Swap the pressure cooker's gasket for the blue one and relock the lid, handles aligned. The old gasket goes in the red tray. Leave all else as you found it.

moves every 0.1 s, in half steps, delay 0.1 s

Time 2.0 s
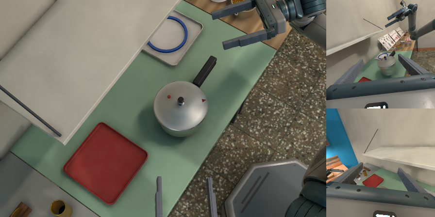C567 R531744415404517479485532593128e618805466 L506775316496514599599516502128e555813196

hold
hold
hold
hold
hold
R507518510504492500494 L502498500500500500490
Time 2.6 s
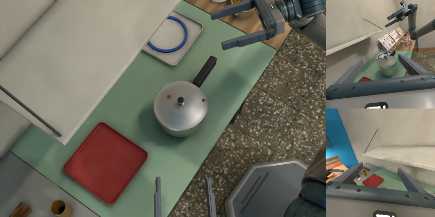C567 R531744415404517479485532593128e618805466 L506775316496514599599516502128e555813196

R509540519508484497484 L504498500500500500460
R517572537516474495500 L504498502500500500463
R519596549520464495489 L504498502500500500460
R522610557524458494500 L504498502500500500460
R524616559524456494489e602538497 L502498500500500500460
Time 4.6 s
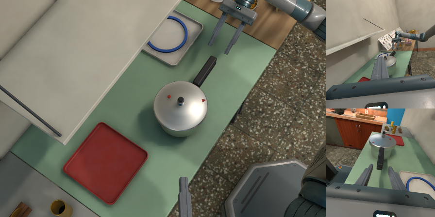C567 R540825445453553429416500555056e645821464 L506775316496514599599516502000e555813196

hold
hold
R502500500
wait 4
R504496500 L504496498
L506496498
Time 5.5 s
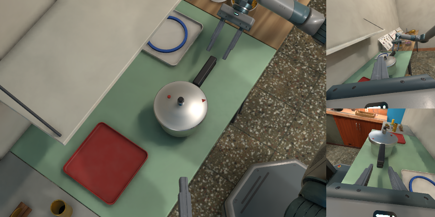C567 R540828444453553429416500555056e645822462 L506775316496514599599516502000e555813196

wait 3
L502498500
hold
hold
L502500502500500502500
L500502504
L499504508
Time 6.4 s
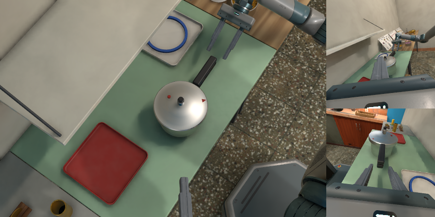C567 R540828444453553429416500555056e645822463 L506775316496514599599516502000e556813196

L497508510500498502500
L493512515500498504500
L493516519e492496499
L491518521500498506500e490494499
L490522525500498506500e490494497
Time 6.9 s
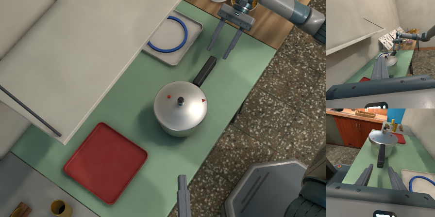C567 R540828444453553429416500555056e645822462 L505777318495513599598518502000e555813197

L490526527501496508500e492494499
L490530531501496508500e490494501
L490534535501496512500e488496501
L492536537501498514500e482498505
L497538540499500522500e479502509
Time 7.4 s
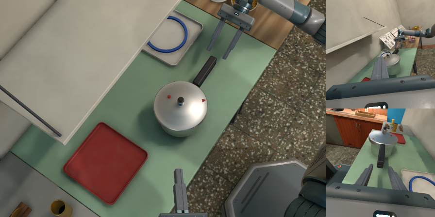C567 R540828444453553429416500555056e645822463 L502784325492512599597524504000e552812197

L499534544496504530500e471506516
L503530546495508540500e463510523
L503522548493512547500e456514527
L505516546491514551500e450516533
L505510544492514553500e448514536
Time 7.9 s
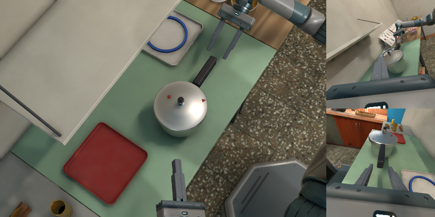C567 R540828444453553429417500555056e645822463 L502790335494513599588547499000e545814201

L505508544492514557500e448514538
L505508546492516559500e447512540
L503508546490518561500e443510544
L503506548490518563500e441506546
L501504548491518567500e441504546
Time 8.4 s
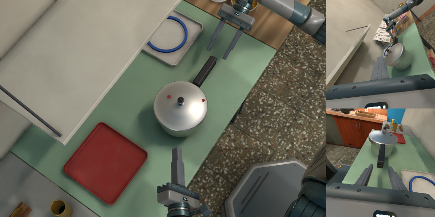C567 R540828444453553429416500555056e645822463 L502792344499518598561578487000e534817210

L501504548491518569500e439502548
L501502548491518571500e439500548
L501500550491520571500e439498552
L502496552493520571500e438494554
L500492552493520571500e438492556
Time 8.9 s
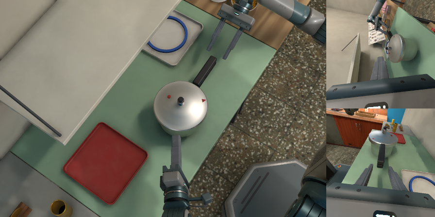C567 R540828444453553429416500555056e645822463 L502793355501525597515596475000e522817220

L502490552493520573500e440492556
L504492554493522575500e440490562
L512496559493526577500e443494570
L525502566493530577500e443500580
L541508575493536579500e446506592
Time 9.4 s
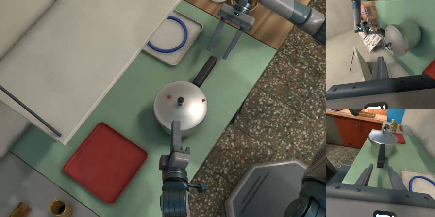C567 R540828444453553429416500555056e645822463 L502792367502531595460588473000e510816232

L556514580493540581500e449508604
L568516586494546583500
L576516585494548585500
L580514583494550587500
L582512579496552588500
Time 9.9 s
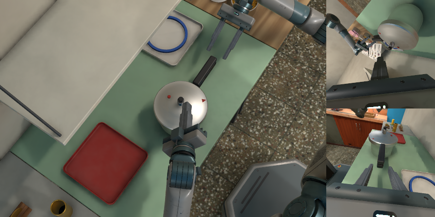C567 R540828444453553429416500555056e645822463 L514795384510539592413549489000e500816255

L579510575496554590500
L579510571496554592500
L577510565496554592500
L574510559496554592500
L568508552496556592500e463436611
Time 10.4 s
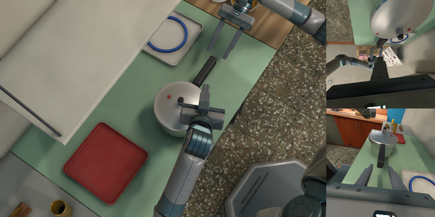C567 R540828444453553429416500555056e645822463 L530798399515550585404486525000e491810280

L561508546496556592500e467428606
L555508540496554592500e471422602
L550510535496552590500e479422598
L542510531496550590500e484420593
L534508528494550589500
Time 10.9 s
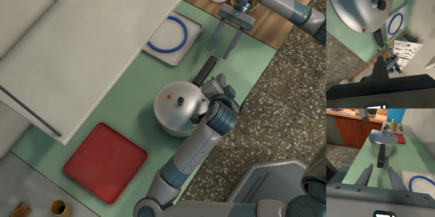C567 R540828444453553429416500555056e646822463 L542801409509561578448436556000e485794301

L528508522492548587500
L519506519492546585500
L515506517491544581500e499414570
L509502513491542579500
L503500512491538575500
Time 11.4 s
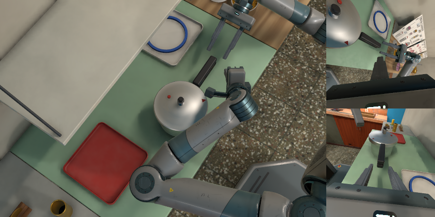C567 R540828444453553429416500555056e646822463 L547803414495567574513427567000e484777317

L499498508489536573500
L493498509489532569500
L490496507488530565500
L488494505490528561500
L486492503490526557500
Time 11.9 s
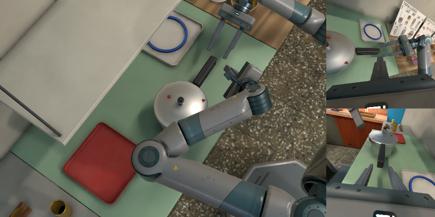C567 R540828444453553429416500555056e646822463 L546803417479566572561451562000e486762328

L486490503492522553500
L486490503491520549500
L486490501491516543500
L486490501493514539500
L488490499492512533500
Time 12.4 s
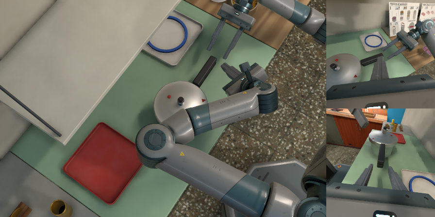C567 R540828444453553429416500555056e646822463 L543801418467561572582481554000e489751334

L490490499494510526500
L492492499496508522500
L494494498497506516500
L496494498497504512500
L498496498498502506500
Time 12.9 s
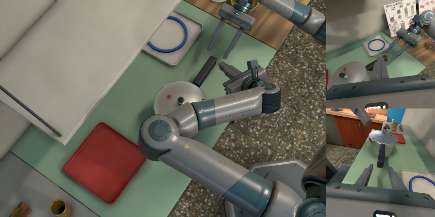C567 R540828444453553429416500555056e646822463 L541800418461558572587498549000e491746336

hold
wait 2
L502498496
R500498496 L502502496
R498502494 L502512496
R495506490 L504528498
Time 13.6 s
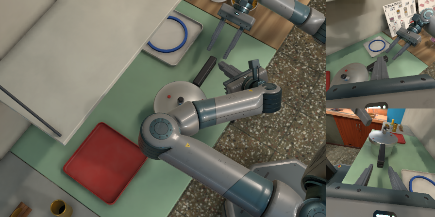C567 R540828444453553429416500555056e645822462 L541800418461557572588500548000e491746336

R493512484 L504548500
R491516479 L506564500
R488520475 L506572502
R486522473 L504574502
R484522471 L494568506
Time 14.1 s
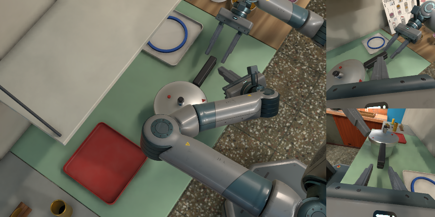C567 R538832441453553429416500555056e645824461 L541813419460557572588500548000e492756338

R484522471 L487562509
R486522471 L477554514
R488522475 L473546516
R491516481 L475538514
R493510486 L481526509
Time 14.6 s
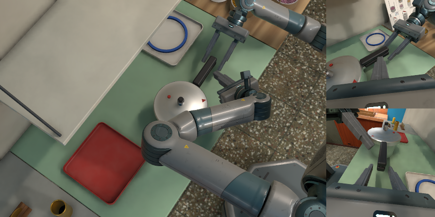C567 R535836436453553429416500555056e643827458 L537824422460557572588500548000e491764337

L488514505
hold
R500498496
R500498496500500500485
hold
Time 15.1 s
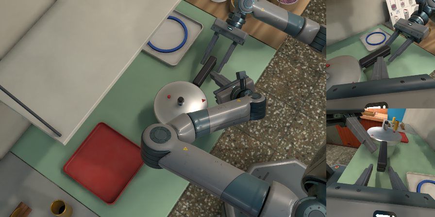C567 R534837435453553429416500555056e643828458 L536826423461557572588500548000e491765336

hold
hold
R500498498500500500460
hold
hold
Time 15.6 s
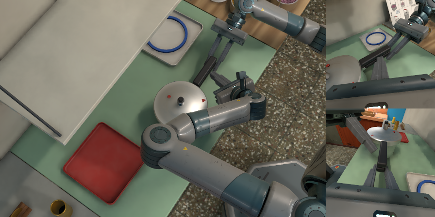C567 R534837435453553429417500555028e643828457 L536826423461557572588500548000e491765336

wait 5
L498498496
hold
hold
hold
R508498493500504500500 L490498505
R515498487500510500500 L481498513
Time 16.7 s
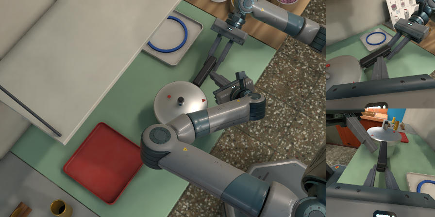C567 R534837435453553429416500555028e643828457 L535826423461557572588500548000e490765335

R525498480500516500500 L469498522
R532498474500520500500 L462498527
R536498467500522500500 L456498531
R538498463500520500500 L454498531
R539498461500518500500 L452498527502500500500
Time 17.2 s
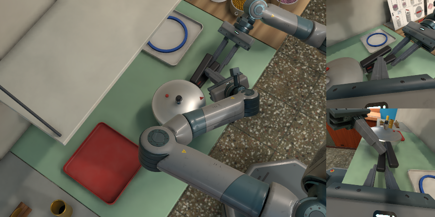C567 R538837432444553436425500566028e653831456 L530826427461558572588500548000e489764333

R539498459498518500500e557522476 L452498525
R535496460498516500500e550520475 L453496519
R531496462498514500500e545518477 L457496515
R526496468498510500500e533512482 L465496510
R520496475498508500500 L474496508
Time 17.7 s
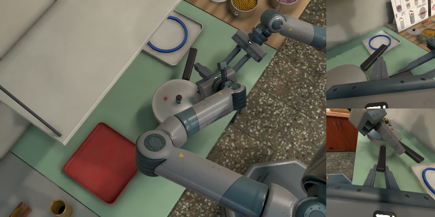C567 R545837425433553448438500579028e668836450 L520826433461557572588500548000e487762328

R513496481 L484498505500500500500
hold
L498498498
hold
hold
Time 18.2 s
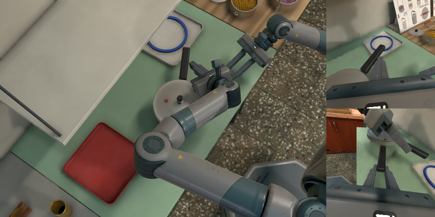C567 R547837423431553451442500581028e670837449 L517826434461557572588500548000e486761328

hold
R502496494500496500527
hold
hold
hold
R502496498 L500496496
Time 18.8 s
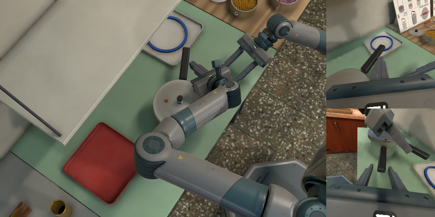C567 R547837423432553450440500580055e670837449 L517826434461557572588500548000e486761328

R504484500 L503478492
R506466502 L507456483
R508440505e493488517 L508426467e491440481
R506422506500498500500e478470536 L503408452500502500514
R494422502498490500500e457468539 L487408433500504500508
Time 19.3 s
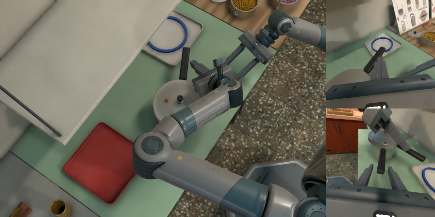C567 R548830424432553449440500580055e669834452 L518817430461557572588500547000e485754325

R476432498496480502500 L472420418498508500512
R449454493494468502500 L451438405498510498500
R431470489492460505500 L439450396498512498505
R421480485492454505500 L432458388498512498500
R419484483490452507500 L430460386498512498506
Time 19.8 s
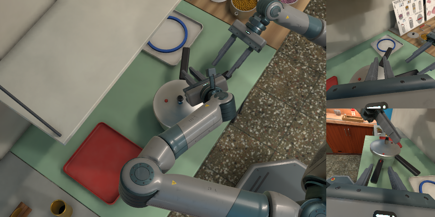C567 R538820423444549434424502565055e650829458 L509804411466558574591500541017e479742298

R419482483490452507500 L430462386496512498500
R419484485490454507500 L430462386496512498506
R419484487492454507500 L432460386498514500500
R419484487492454507500 L432462390498514498503
R421484489492454507500 L443466406
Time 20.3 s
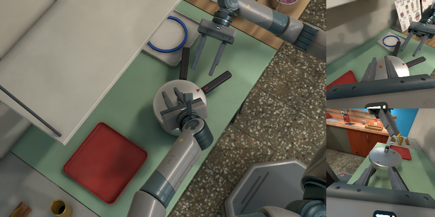C567 R521817420468542415407502536055e619821456 L494796388474560575594500533032e481737260

R425488489492454505500 L455474427498508498500
R441498492494464504500e378418478 L475484458
R464510496498478502500e419440485
R484512499500490502500e464466494
L504496500
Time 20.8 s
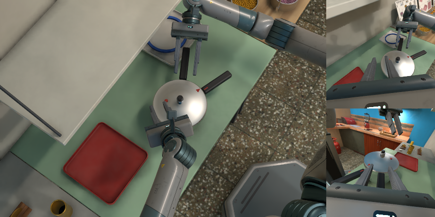C567 R510818419488537408401500513055e597807452 L488793378477561576596499529032e486735246

hold
R502500500
hold
hold
hold
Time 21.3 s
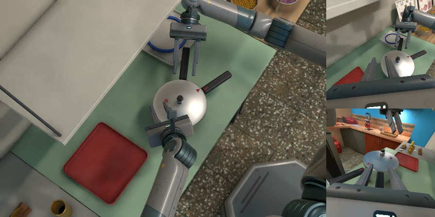C567 R509818419488537408401500512055e597806452 L488793378477561576596499530032e486735245

L504498502
L506498504
hold
hold
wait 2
R502508500
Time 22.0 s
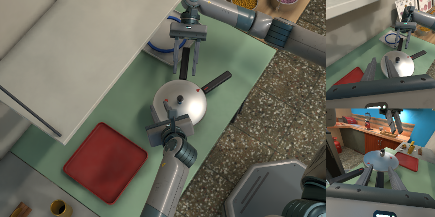C567 R509818419488537408401500513055e597806452 L488793379477561576595499530032e486735246

R502520502
R502536504
R500548506
R500548506
R500540504
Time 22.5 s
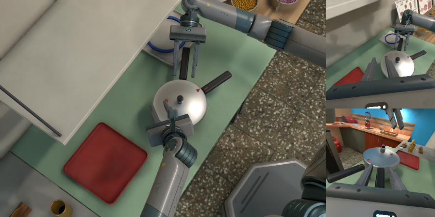C567 R509824420488537408401500512055e596807451 L488793379477561576596499530032e486735246

R502522504
R502510502502500500500
hold
R504498500502500500486
hold
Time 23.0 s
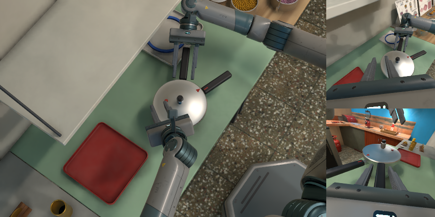C567 R509829420489538408401500512055e596808450 L488793379477561576596499530032e486735246

hold
hold
R502498500500500500460
hold
hold
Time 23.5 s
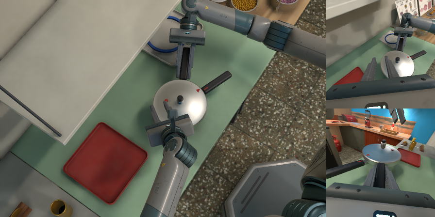C567 R509829420489538408401500512028e596808450 L488793379477561576596499530032e486735246

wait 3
R504494500
R504490500
R504482500
R504472500
R504456500
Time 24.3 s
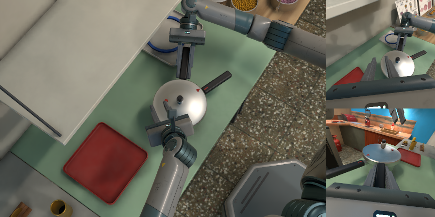C567 R509827420489540409401500512028e596808451 L488793379477561576596499530032e486735246

R506446500
R514440505494504502500
R527442512494510500500
R550450525494520500500
R573460537494526500500
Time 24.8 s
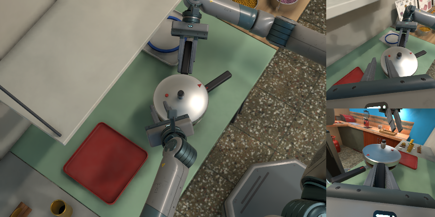C567 R512817422484539409402500518028e602808455 L488793378477561576596499530032e486735246

R591466544494532502500
R600470549494536502500
R602472549496536502500e651542532
R602472551496536500500e648534524
R602472551496536500500
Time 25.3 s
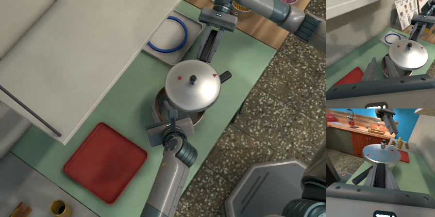C567 R531812432461539417409500542028e633817464 L489793379477561576596499530032e486735246

R602474551496536500500
R604474551496536502500
R604474551496536502500 L502500500
R604474551496536502500 L500512506
R600474551498536502500 L497530514
